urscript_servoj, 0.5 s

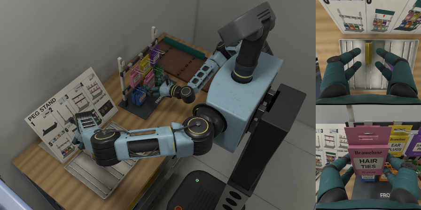R joints 47 40 -100 111 141 77 17, 507 -103 999, 98 5 -21, 5 -100 1, 65, tips 19 -40 131, 19 41 131, -19 41 131, -19 -40 131. L joints 85 45 -119 74 -94 45 -56, 583 315 921, 26 0 -97, -1 -100 -1, 33, tips 19 24 131, 19 -24 131, -19 -25 131, -19 25 131. Torso joints 837. Base. Camera -84 669 2015, 36 -52 -77, -82 -58 0
servoj([0.8268, 0.6907, -1.7508, 1.9343, 2.4679, 1.3434, 0.3004]) # right
rq_move(107) # right
set_thumb([0.019, -0.040, 0.131]) # right
set_index([0.019, 0.041, 0.131]) # right
set_middle([-0.019, 0.041, 0.131]) # right
set_ring([-0.019, -0.040, 0.131]) # right
servoj([1.4841, 0.7802, -2.0719, 1.2845, -1.6433, 0.7887, -0.9804]) # left
rq_move(181) # left
set_thumb([0.019, 0.024, 0.131]) # left
set_index([0.019, -0.024, 0.131]) # left
set_middle([-0.019, -0.025, 0.131]) # left
set_ring([-0.019, 0.025, 0.131]) # left
set_torso([0.837])
set_base([0.000, 0.000, 0.0000])

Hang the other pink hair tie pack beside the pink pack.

servoj([0.8411, 0.6522, -1.7127, 1.8483, 2.5098, 1.2931, 0.3075]) # right
rq_move(140) # right
set_thumb([0.019, -0.034, 0.131]) # right
set_index([0.019, 0.031, 0.130]) # right
set_middle([-0.019, 0.031, 0.131]) # right
set_ring([-0.019, -0.031, 0.131]) # right
servoj([1.3992, 0.7297, -2.0687, 1.1948, -1.6378, 0.7254, -1.0082]) # left
rq_move(179) # left
set_thumb([0.019, 0.025, 0.131]) # left
